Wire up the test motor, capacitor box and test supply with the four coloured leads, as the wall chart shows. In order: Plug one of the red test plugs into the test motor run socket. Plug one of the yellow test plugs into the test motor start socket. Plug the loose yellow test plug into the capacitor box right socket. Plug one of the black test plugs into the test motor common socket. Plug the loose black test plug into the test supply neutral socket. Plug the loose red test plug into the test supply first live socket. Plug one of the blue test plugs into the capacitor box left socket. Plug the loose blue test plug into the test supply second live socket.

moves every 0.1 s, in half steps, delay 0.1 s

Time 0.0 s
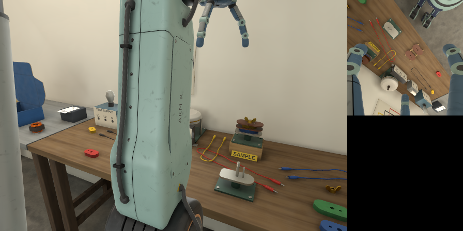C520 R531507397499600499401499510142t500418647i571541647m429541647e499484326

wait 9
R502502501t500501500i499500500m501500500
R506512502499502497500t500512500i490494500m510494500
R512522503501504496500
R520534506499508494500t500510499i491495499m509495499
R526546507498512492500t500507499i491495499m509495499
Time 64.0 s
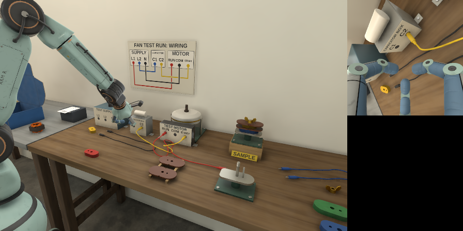C520 R443602486499578563485562423027t500479633i519511632m482511633e392491410

R448504518494428494500
R442502520495426492500
R441502521495428492500
R438506522497428493500
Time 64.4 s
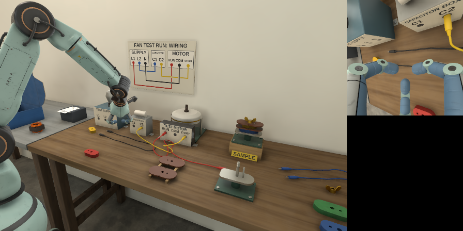C520 R430603490472581551531558425027t500479633i518511632m482511633e396494414

R435514522500426493500
R435528522501430491500
R441552524502448494500
R453568522501470498500
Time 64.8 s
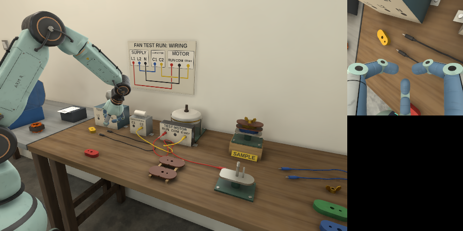C520 R415607494455584531568554452027t500479633i518511632m482511633e398498422

R467566514500486500500
R480554509
R491530503
hold
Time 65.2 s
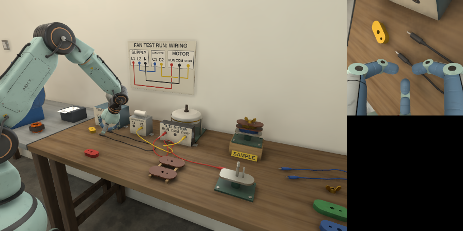C520 R409620497453584527573554458027t500479633i518511632m482511633e401505431

R500500500
hold
R499500502
R492508505500502500500
R485518509
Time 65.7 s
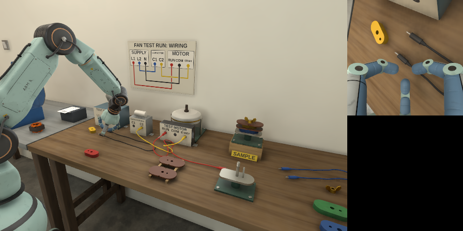C520 R408621497453584527573554458027t500479633i518511632m482511633e401505431

R482524510500502500500
R485522509
R488522507501502498500
R492522505
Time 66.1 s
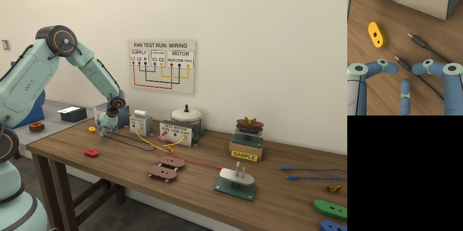C520 R405625499453584527572554457027t500479633i518511632m482511633e401507434

R496518502500502500500
R499514502
R499510502
R499512502
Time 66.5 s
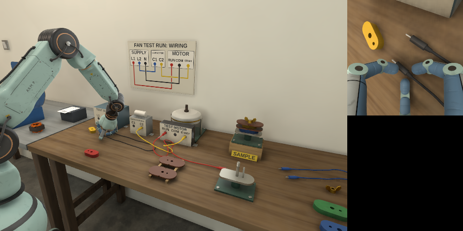C520 R404629500454584528572554456026t500479633i518510632m482510632e401509435

Rt500506500i496498501m504499501
R497510501502500501500m504500501
Rt500505500i496499501m504500501
Rt500504500i495499501m504500501
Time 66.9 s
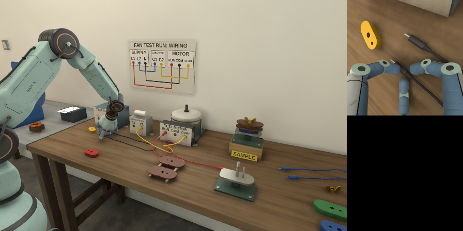C520 R404629500454584528572554456019t500483633i516507632m483507632e402509435

Rt500499500i495499500m504500501
Ri495499500m505500501
Ri495498500m505500500
Ri495498500m505500500
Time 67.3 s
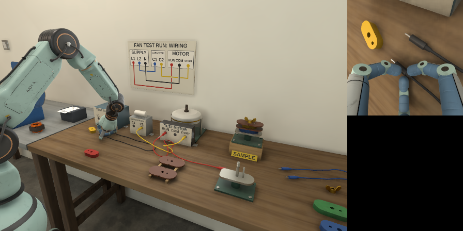C520 R404629499454584528572554456013t500484632i511506632m486505632e402509435

Ri500501500m505500500
Rt500501500i498500499m502502500
Rt500503498i496499497m504501497
R498508503t500504498i494498497m505500497
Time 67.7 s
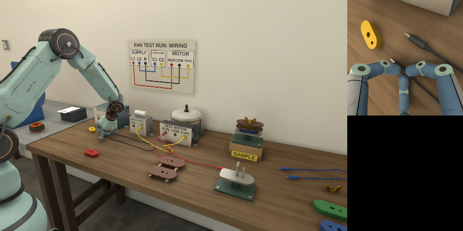C520 R404630499454584528572554456010t500483633i510504633m489503633e402509435

hold
hold
Rt500501501
hold
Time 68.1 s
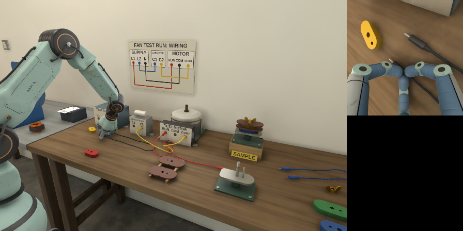C520 R404630500454584528572554456007t500486630i508503632m489503632e402509436

hold
R499498502
R502488501t500502500i493498495m508499495
R506470499m508497495
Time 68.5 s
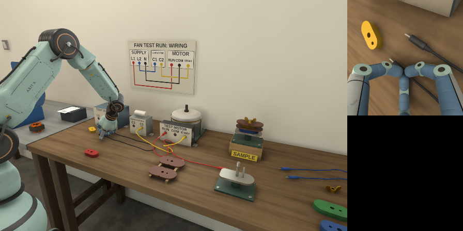C520 R404629500454584528572554456006t500486631i508503632m489504632e402509435

R510450495500502500500t500504498i491496494m509497495
R531436485500510500500t500504498m510496494
R557432475502520501500t500504499i490496493
R582442462503532502500t500503499i488496492m511496493
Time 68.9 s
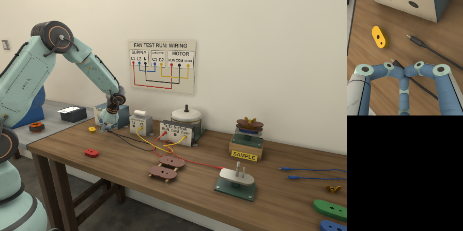C520 R409618498455584531569554453003t500490629i508502632m490503632e400504430

R599458454502544504500t500503499i487496491m512496492
R608474451502552504500t500504498i487495490m513496491
R609486449504554505500i486495489m514495490
R609494449505556503500t500505498
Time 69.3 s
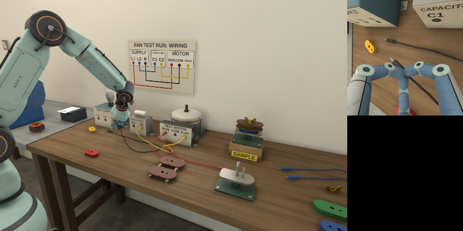C520 R431609488466582547548558434002t500491629i508502633m490502632e402499420

R611498450504558501500
R608500451504556501500i485494489m514495490
R611500450504558501500
R613502452504558501500
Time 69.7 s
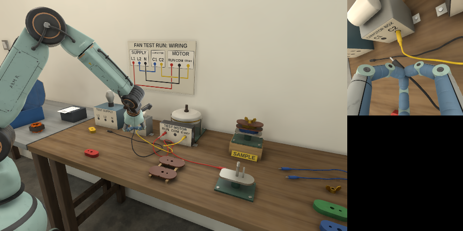C520 R456609477488579560516561422002t500492629i508502633m491503633e406498413

R609502454506558499500m515494489
R609506454506558499500
R607512457506554499500
R600520472504546498500t500505497
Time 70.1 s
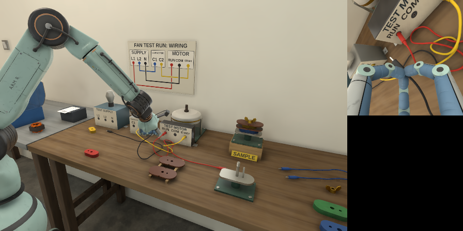C520 R481610466514577563482564425001t500491629i508502633m491502633e411499410

R584530492502536497500i484494488
R558534514502520497500
R532532523
R514520519
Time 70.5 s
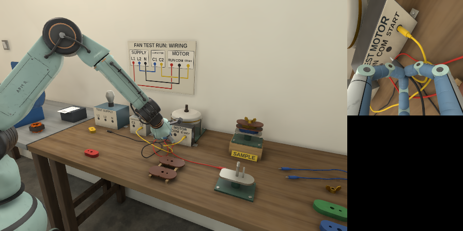C520 R497616465528575560467566432001t500491629i508502634m491502633e419505411

hold
hold
hold
hold
hold
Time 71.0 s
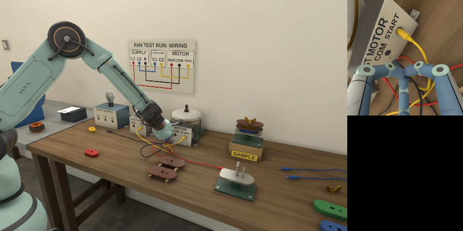C520 R498617467529575560467566432001t500491629i508502634m491502633e421507413

R500500500
R502500501497500501500
R504500505
R505500508496500502500
R505502508496500502500
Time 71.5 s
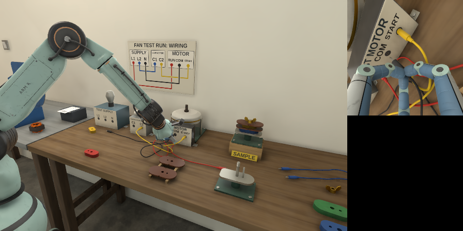C520 R498617467528576559467565432001t500491629i508502634m491502633e422507413

R505502508496500502500
R505500508496502502500
R503500507
R503500507497500501500
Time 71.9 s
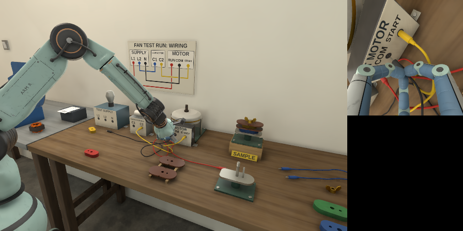C520 R499618469527578556466562430001t500491629i508502634m491502633e422508414

R503500507
R500504507
R498506506
R498504506
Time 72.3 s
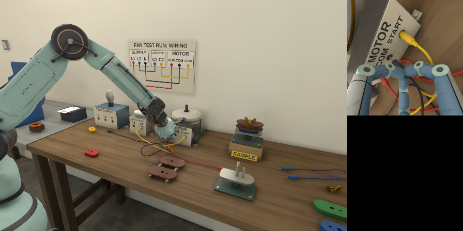C520 R500618470527579555465561429001t500491629i508502634m491502633e422509415

R499504504
R499506504
R499504504
R502500504
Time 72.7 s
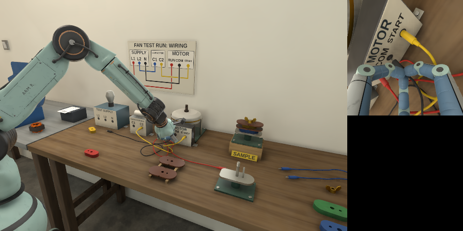C520 R499619471527579555465561429001t500491629i508502634m491502633e423509415

R504498505
R505498508
R505498508
hold
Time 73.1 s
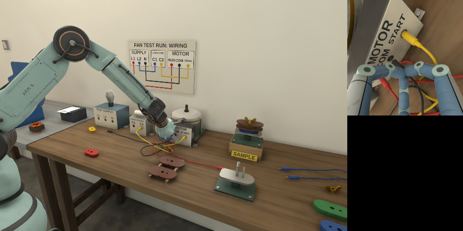C520 R500619472527579555465561429001t500492629i508502634m491503633e423510416

R500500500
hold
hold
R501500503
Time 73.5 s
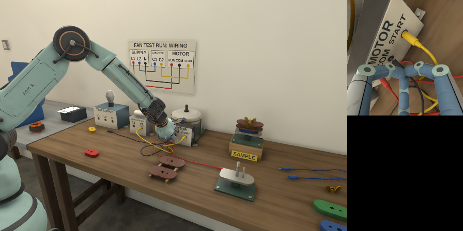C520 R500619472527579555465561429001t500492629i508502634m491503633e423510416

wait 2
Rt500506497i484493487m516494488
R501500506503500499500i483492486m517493487
R503500509504500498500
R507500512504500498500t500506496
R506502513504500498500i482491485
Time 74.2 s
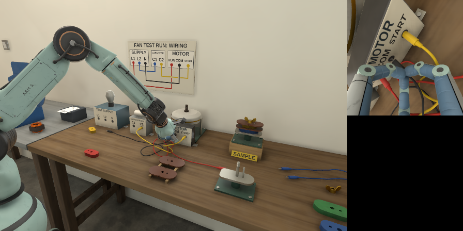C520 R500619473528578556466563430001t500492630i508503634m491503634e423510416

R506500513t500506496m517492486
R506500516
R509500520
R510500521
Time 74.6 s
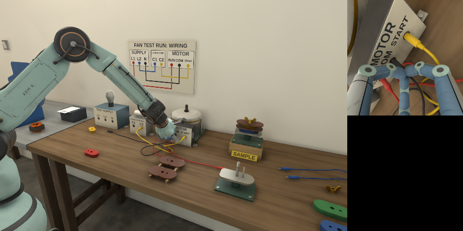C520 R501619473528577557466564431001t500493629i508504634m491504634e423510416

R509500520
hold
hold
R501502506t500504497i484491487m516492488
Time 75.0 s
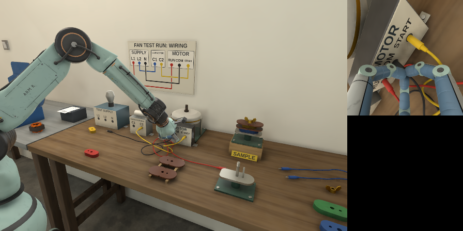C520 R501619475528577557466564431001t500494629i508504634m490504633e424511416

R497500498t500497500i493497493m507497493
R495500492t500489503i505504498m496504498
R494496487t500487503i510508499m491508499
R488482475i511509500m490509500
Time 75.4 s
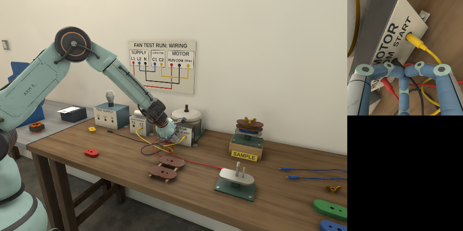C520 R500619474528577558467564431007t500487631i509504632m490505631e423510416

R481466466t500495501i508505501m493505501
R472440463i503502501m498501501
R459424471499492502500
R433440500496468502500
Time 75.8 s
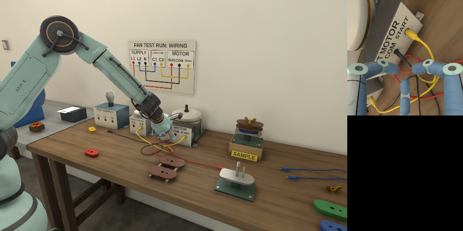C520 R495609467528576558467564431026t500479633i519511633m481511633e417503412

R411468530494444501500
R400490552492438502500
R393500562492438502500
R391502565494440501500
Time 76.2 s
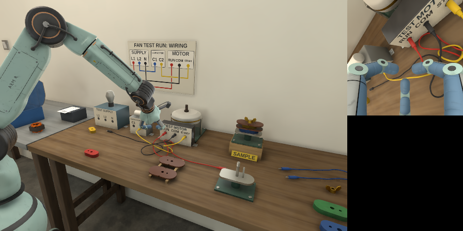C520 R476602474505579561495561421026t500479633i519511633m482510633e409498410

R391502565496444502500
R391500565496446499500
R391502565496448499500
R390504567496448499500
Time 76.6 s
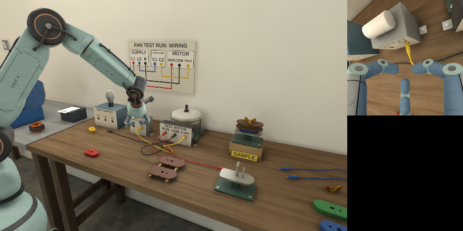C520 R452603488481582555528558423026t500479633i519511633m482510633e405498415

R394510564496452499500
R392522563497454498500
R399534561498458499500
R417550551500470500500
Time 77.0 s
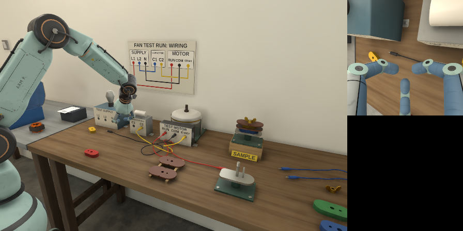C520 R428606502465584542554555436026t500479633i519511633m482510633e402500423

R438562536499486502500
R461558523500496500500
R478546512
R490526505
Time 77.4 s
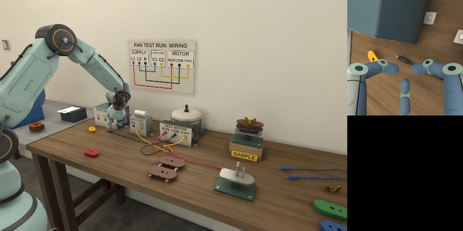C520 R416618509461584538561554442026t500479633i519511633m482510633e401506432

R497510501
hold
hold
R496508507t500501500i499499500m501500500
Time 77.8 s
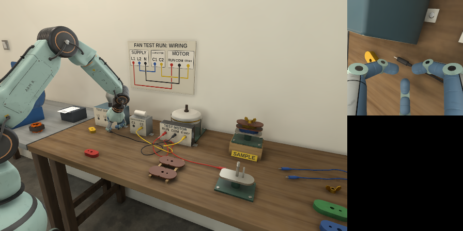C520 R415621509461584538561554442026t500479633i519511633m482510633e402508433

R489518514499500502500t500504499i496498498m504498498
R487522513t500501500i499499500m501500500
R489522510t500502499i497498498m503498498
R491522506t500500501i500500501m499500501
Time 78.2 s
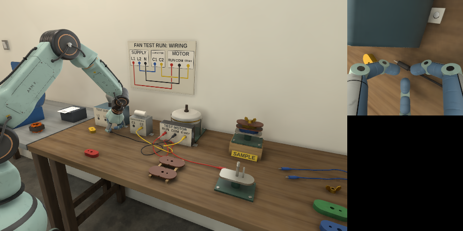C520 R413624511461584538560555442021t500481632i517510632m484510632e402510436

R494520506
R497518505i501500501
R499516502
R500512500
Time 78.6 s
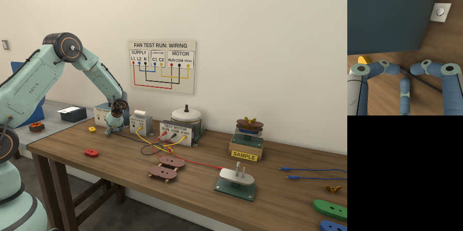C520 R411629513461584538560555442022t500481633i516509633m483509633e403512438

R500508500
R500508500t500506499i495498500m504499500
hold
Rt500505500
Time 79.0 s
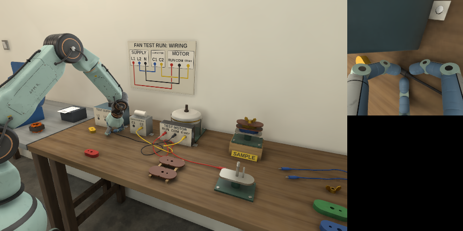C520 R412629512461584537560554441017t500484633i515507632m484507632e403513439

Rt500499500i495499500m505499500
Ri495498500
Rm502500500
Ri499500500
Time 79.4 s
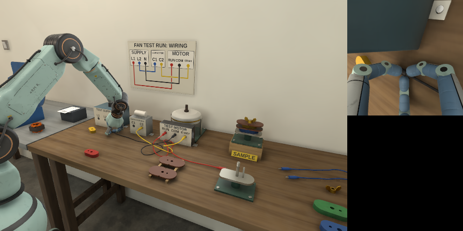C520 R412629512461584538560554441011t500485632i510505633m487505632e403513439

Rt500502499i498500498m504500498
Rt500503498i496499496m505500497
Rt500503499i496499497
Rm505499498
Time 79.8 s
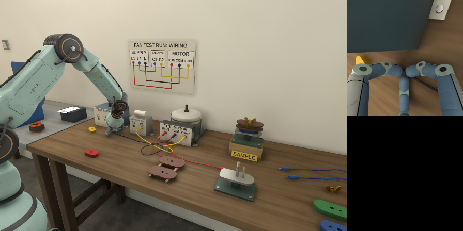C520 R412630512461584537560554441009t500486631i510504632m488505632e403513439

hold
hold
R500498500
R498488496500500500500t500503499i492497495m509498495
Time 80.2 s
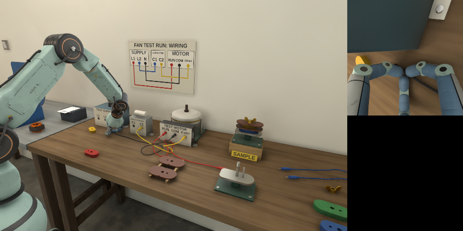C520 R412630512461584537560554441008t500487631i510504632m488505632e403513439

R493472486m509497494
R488458475499502502500t500504498i491496494m509497495
R486444474497516505500t500505498i490496494m509496494
R485440479496532509500i490495493m510496493
